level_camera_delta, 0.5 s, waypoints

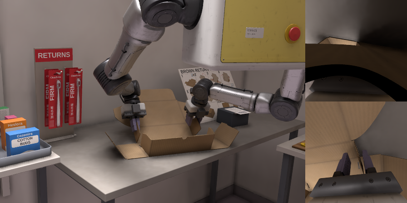R 194 419 1436, -15 91 38, 93 0 36, 34. L -54 434 1343, 18 86 -47, 93 0 36, 2. Base. Camera 496, 1 23 97, 100 -4 0

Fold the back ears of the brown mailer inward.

R519460458489413475560 L509499475548500519498 B500500500
